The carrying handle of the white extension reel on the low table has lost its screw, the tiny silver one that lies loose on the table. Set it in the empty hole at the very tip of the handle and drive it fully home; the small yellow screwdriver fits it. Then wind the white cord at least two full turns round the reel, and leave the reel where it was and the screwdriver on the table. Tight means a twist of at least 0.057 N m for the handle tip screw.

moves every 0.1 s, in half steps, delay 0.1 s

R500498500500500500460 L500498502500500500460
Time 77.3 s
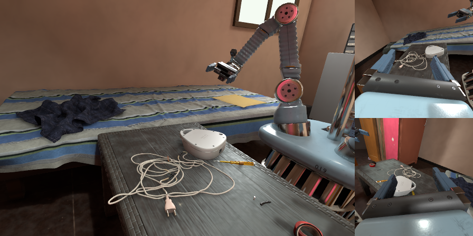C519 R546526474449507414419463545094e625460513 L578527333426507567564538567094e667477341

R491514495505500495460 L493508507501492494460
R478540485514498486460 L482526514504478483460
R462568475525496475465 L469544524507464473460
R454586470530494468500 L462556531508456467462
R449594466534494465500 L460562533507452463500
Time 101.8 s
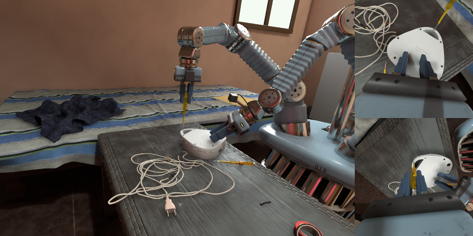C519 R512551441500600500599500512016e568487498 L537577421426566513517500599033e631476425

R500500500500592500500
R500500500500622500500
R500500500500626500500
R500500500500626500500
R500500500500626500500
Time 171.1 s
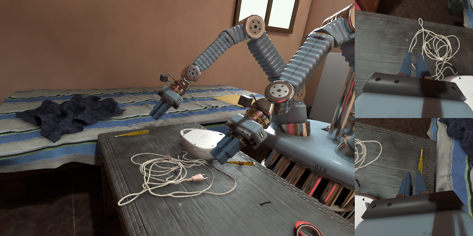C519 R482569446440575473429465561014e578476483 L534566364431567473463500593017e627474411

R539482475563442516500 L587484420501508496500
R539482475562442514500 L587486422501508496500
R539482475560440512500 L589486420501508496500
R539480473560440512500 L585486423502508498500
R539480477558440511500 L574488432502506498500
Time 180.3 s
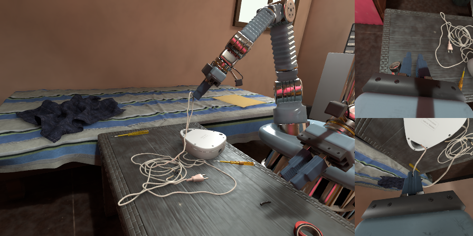C519 R520545444443582505496504400003e606460490 L562562339432570480471500596017e646463385

hold
hold
R500496500500500500500
hold
hold
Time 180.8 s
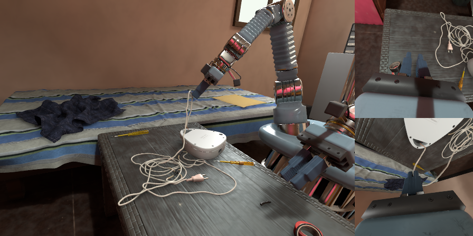C519 R520545446443582505492500400003e606460491 L562562339432570480471500596017e646463385

hold
hold
hold
hold
hold
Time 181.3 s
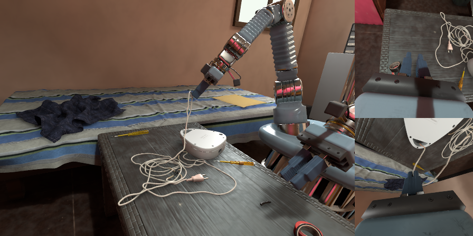C519 R520545446443582505492500400003e606460491 L562562339432570480471500596017e646463385

hold
R501504506
R501514510
R501526510
R500534502
R497540494
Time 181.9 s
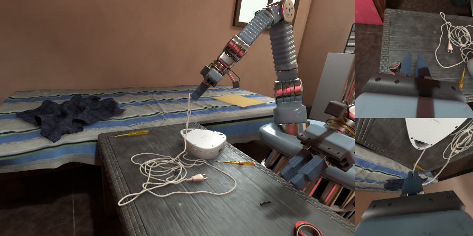C519 R520549447443582505492500400003e605460490 L562562339432570480471500596017e646463385

R495544489
R492544483
R487542479498502500500
R476538487498506496500
R464536501499510490500
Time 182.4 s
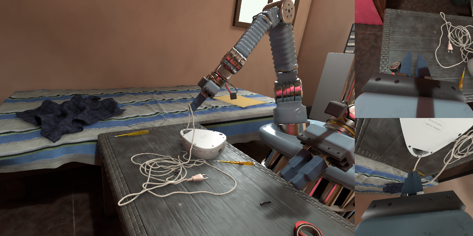C519 R518560444443582505491500400003e600463480 L562562339432570480471500596017e646463385

R455536514498512486500
R454538522496514482500
R459544523495514478500
R464550521495514476500
R472554516495512474500
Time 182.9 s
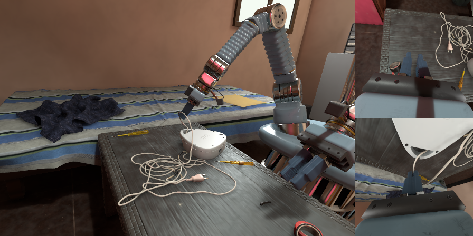C519 R508570447456589509480500402003e587471476 L562562339432570480471500596017e646463385

R477554513493508477500
R487552508493506477500
R495550505493502479500
R500542500493502481500
R502532500496500486521
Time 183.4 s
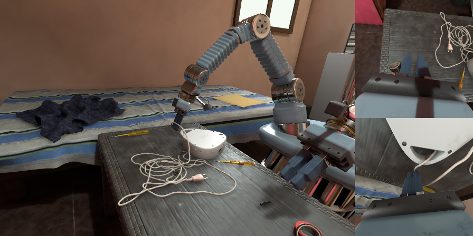C519 R504583449475597506475500403003e575480477 L562562339432570480471500596017e646463385

R502518500497500492500
hold
R500498502
hold
hold
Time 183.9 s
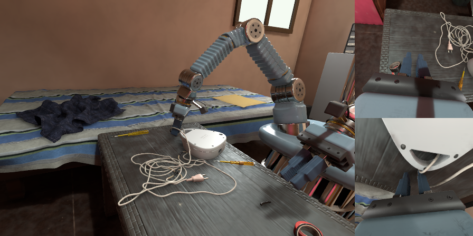C519 R504587449480598505474499403024e573482478 L562562339432570480471500596017e646463385

R500492500
R502472500500500498500
R502450502
R500436502500500498500
R500434502499500496500
R500432502
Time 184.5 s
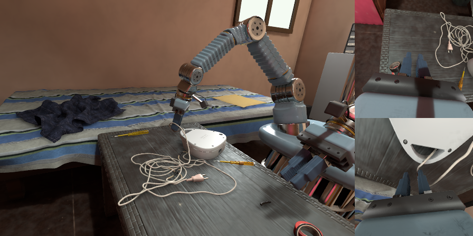C519 R504578450481598504474499403024e576479480 L562562339432570480471500596017e646463385

R502436502499500496500
R502456502
R502480500
hold
hold
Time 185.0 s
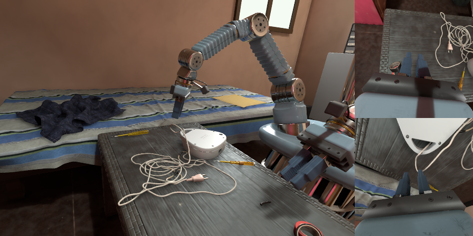C519 R504568450483598504474500403024e578477482 L562562339432570480471500596017e646463385

hold
hold
R499496480499496490476 L478510521
R499498458495490480500 L455522542
R497508448495486474500 L431534561500498500500
R498520454495488478500 L424534566
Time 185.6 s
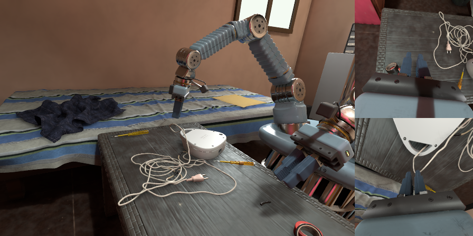C519 R503568445491600502478500402000e573481479 L556565343432571480471500596017e638466392

R500540470496492486500 L419538573500496500500
R500556482497496492500 L421540573
R501568494 L433544561
R500568498e475532495 L451548545500498500500
R502560500e479528497 L473546526
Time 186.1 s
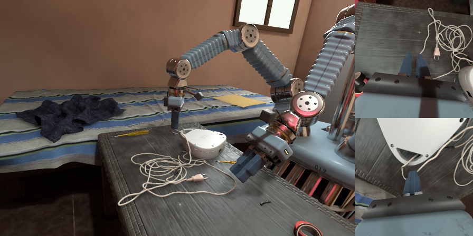C519 R503582439500600500483500401000e567490475 L537577360433571478469500595017e623477406

R502540500e486520498 L489540511
R502490500e500498500 L500524500
R502438500e513480506
R500402500
R502404500 L502498500
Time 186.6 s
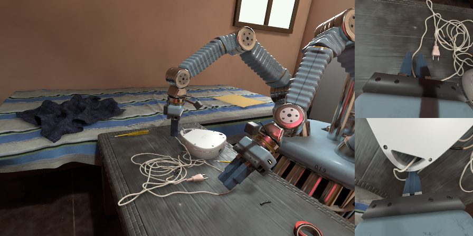C519 R503581439500600499483499401000e567488476 L536582361433571478468500595017e618482410

R500432500
hold
hold
hold
hold
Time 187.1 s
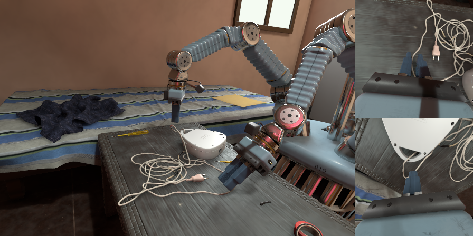C519 R503570440500600500483500401000e569486477 L536582361433571478468500595017e618483410

hold
R502496500
hold
R504496498
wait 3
R502496500500468500540 L500508500500496500500
R506498499500434500540 L500518498500494500500
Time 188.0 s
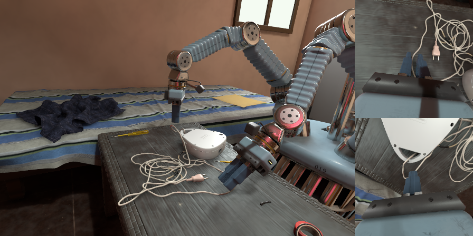C519 R503570439500600500484500401000e569486477 L536583361433571478468500595017e618483410

R514498496500400502540 L500526498500492500500
R521498491500384502540 L502524498500492502497
R530498486500374502540 L502516500
R536500485500372500540 L502506500500498500486
R544500482500372500533
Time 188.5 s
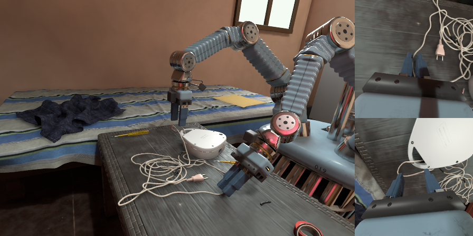C519 R508571437500600500565500424068e570485482 L536588361434571474463500593008e614488414

R546502480500374500500
R550502478500372500500
R550502478500372500500
R550502480500374502500
R550500480500376502500
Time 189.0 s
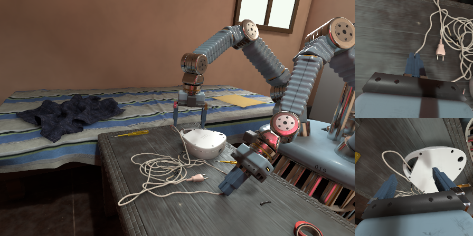C519 R519572433500600499598500518094e571483486 L536588361434571474463500593003e614488414

R546500480500376500500e494506519
R542500481500374500500
R534502486500374500500
R531500488500372500500
R521498491500374500500
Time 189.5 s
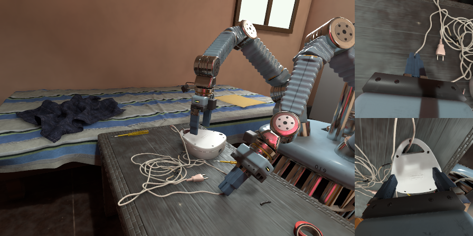C519 R529573428500600500524500597094e570484491 L536588361434571474463500593003e614488414

R511500495500376500500
R506512497500386502500
R504522499500404500500
R502518500500442500500
R500508502500476500500
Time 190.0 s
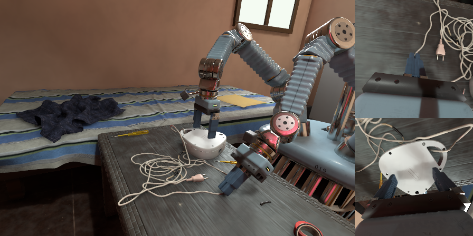C519 R530576427500600500447500585094e566489493 L536588361434571474463500593003e614488414

hold
hold
hold
R502504498
R502512498
R502516500
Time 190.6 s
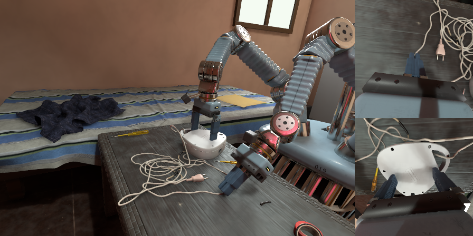C519 R530578427500600500443500582094e566489493 L536588361434571474463500593003e614488414

R500514500500504500500
R498510502500534500500
R497510506500568500500
R494510515500602500500
R489510522500622500500
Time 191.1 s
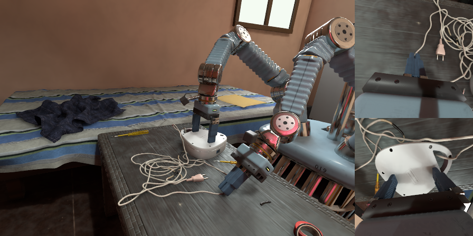C519 R530579428500600500466500594094e567488492 L536588361434571474463500593003e614488414

R484510530500634500500e510488499
R480510535500636500500
R479510539500634500500
R479510537500634500500
R481510537500634500500
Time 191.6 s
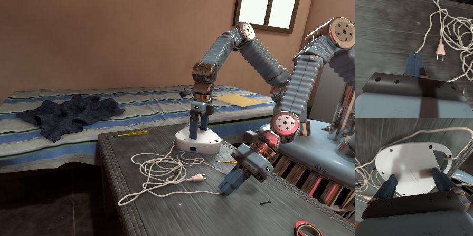C519 R525579435500600500566500575094e570484491 L536588361434571474463500593003e614488414

R482510535500636500500
R485510528500636500500
R490510519500636500500
R495510511500634500500
R499510506500634500500
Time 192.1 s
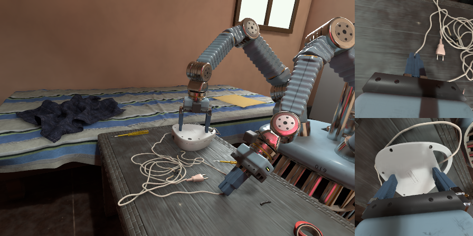C519 R522579441500600500597500476094e573481488 L536588361434571474463500593003e614488414

R502510504500636500500
R502510502500636500500
R504510501500636500500
R502510502500634500500
R502510502500636500500
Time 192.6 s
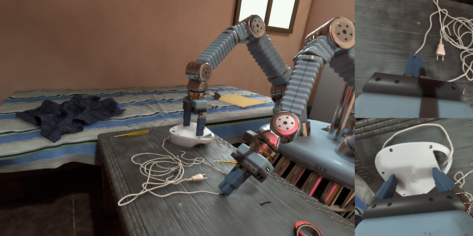C519 R521579441500600500523500403094e576478482 L536588361434571474463500593003e614488414

R502510500500634500500e507498475
R502510500500634500500
R502510502500636500500
R502510502500636500500
R502510502500636500500
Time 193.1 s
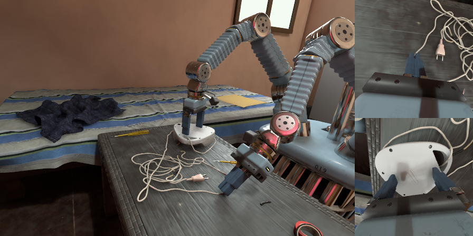C519 R521579441500600500425500434094e579476475 L536588361434571474463500593003e614488414

R502510502500636500500
R502510502500636500500
R502510502500636500500
R504510501500632500500
R504510501500620500500
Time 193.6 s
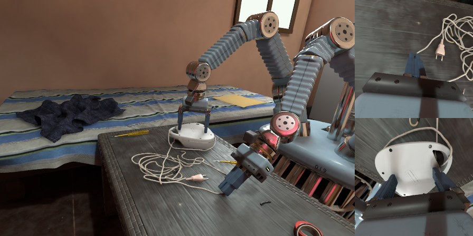C519 R521579441500600500407500537094e583476466 L536588361434571474463500593003e614488414

R504508501500600500500
R502496502500564500500e512502468
R502482502
R502480500
hold
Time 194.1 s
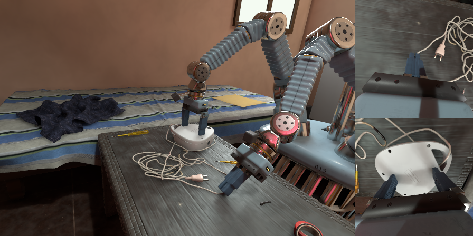C519 R522578441500600500442500582094e586475461 L536588361434571474463500593003e614488414

hold
R500496500
hold
hold
R502494500500468500500
R502494500500430500500
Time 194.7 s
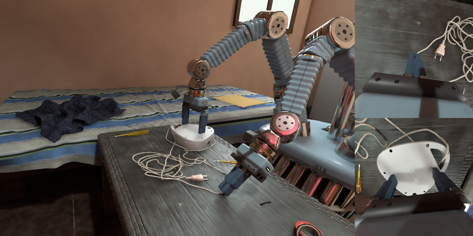C519 R521577441500600500438500578094e586475462 L536588361434571474463500593003e614488414

R500494500500396500500
R500496500500378500500
R502496500500370500500
R502498500500368500500
R502498500498368500500
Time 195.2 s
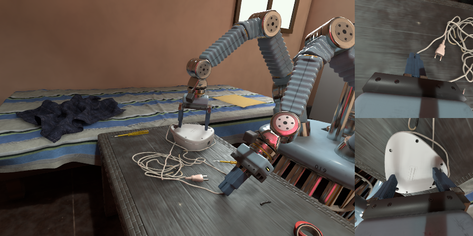C519 R521576441500600500402500483094e583474470 L536588361434571474463500593003e614488414

R500498500498370500500
R500498500500368500500
R500496500500368502500
R502496500500368500500
R502498500500368500500
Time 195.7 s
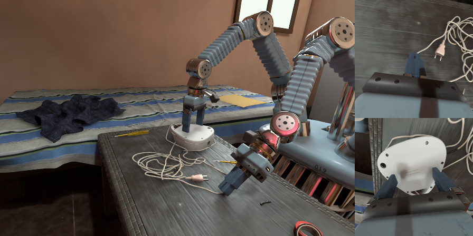C519 R521576441500600500459500409094e580475478 L536588361434571474463500593003e614488414

R502498500500366500500
R500498500500368500500
R502496500500368500500
R500498500500368500500
R502498500500368500500
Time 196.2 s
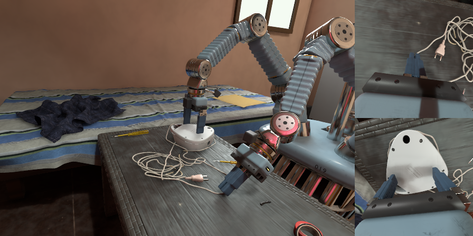C519 R521577441500600500563500422094e576478484 L536588361434571474463500593003e614488414

R500498500500368502500
R502496498500368502500
R502496500500368500500
R502498500500366500500
R500498500500368500500
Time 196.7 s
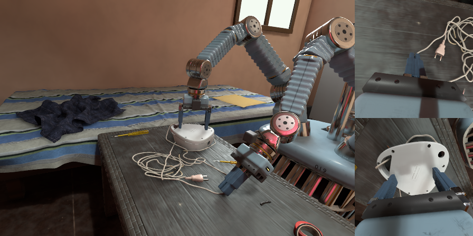C519 R521577441500600500598500520094e574480489 L536588361434571474463500593003e614488414

R500498500500368500500
R502496498500368500500
R502498500500368500500
R502498500500368502500
R502498500500368502500
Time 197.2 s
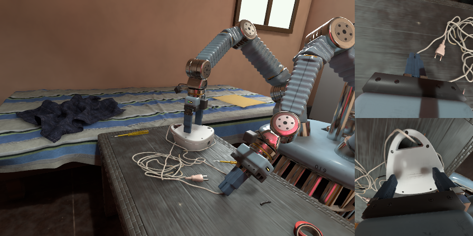C519 R521577441500600500528500596094e571484494 L536588361434571474463500593003e614488414

R502496500500370500500
R500496500500382500500
R500496500500402500500e486522520
R502496498498440500500
R502496500500474500500
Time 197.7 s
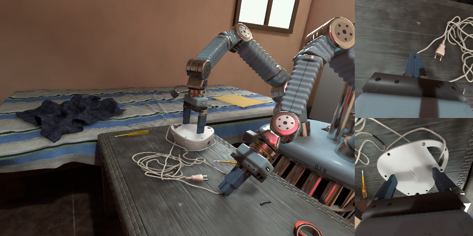C519 R521577441500600500444500583094e568488499 L536588361434571474463500593003e615488414

hold
hold
R500506500
R500514500
R502518500
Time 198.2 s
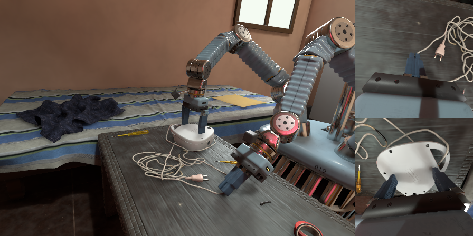C519 R521578441500600500443500582094e568488499 L536588361434571474463500593003e615488414

R502516500500506500500
R502510500500534500500
R502512500500568500500
R502512502500604500500
R502512502500624500500
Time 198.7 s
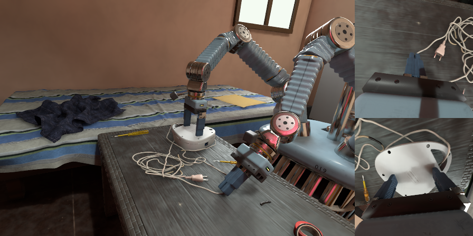C519 R521579441500600500475500597094e568487497 L536588361434571474463500593003e614488414

R502512502500634500500
R502512502500636500500
R502512502500638500500
R502512502500636500500
R502512502500636500500
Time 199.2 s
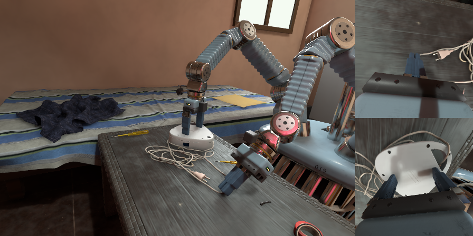C519 R521579441500600500575500566094e571483491 L536588361434571474463500593003e614488414

R504512501500636500500
R504512501500636500500
R504512501500636500500
R502512502500636500500
R502512502500636500500
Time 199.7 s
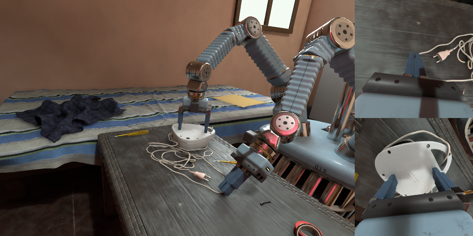C519 R521579441500600500593500464094e574480486 L536588361434571474463500593003e614488414

R502512502500636500500
R504512501500636500500
R502512502500636500500
R502512500500638500500
R502512500500636500500
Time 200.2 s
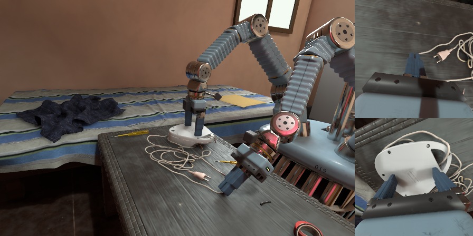C519 R521579441500600500511500401094e577477479 L536588361434571474463500593003e614488414

R504512499500636500500
R504512501500636500500
R502512502500638500500
R502512502500636500500
R502512502500636500500e508500467
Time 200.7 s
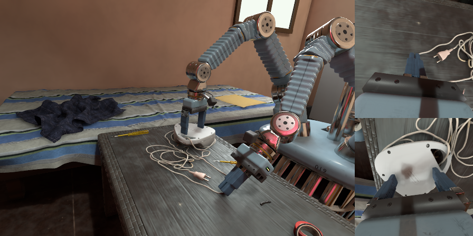C519 R521579441500600500411500455094e581476471 L536588361434571474463500593003e614488414

R504512501500636500500
R502512502500636500500
R502512500500636500500
R502512502500634500500
R504512501500624500500
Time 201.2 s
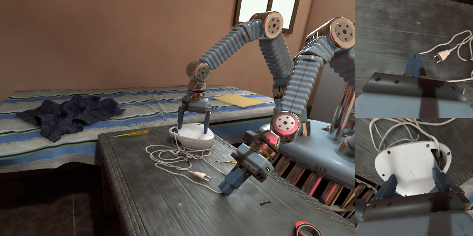C519 R521579441500600500418500558094e584476462 L536588361434571474463500593003e614488414

R504510501500604500500
R502496502500564500500
R502482500
R502480500
hold
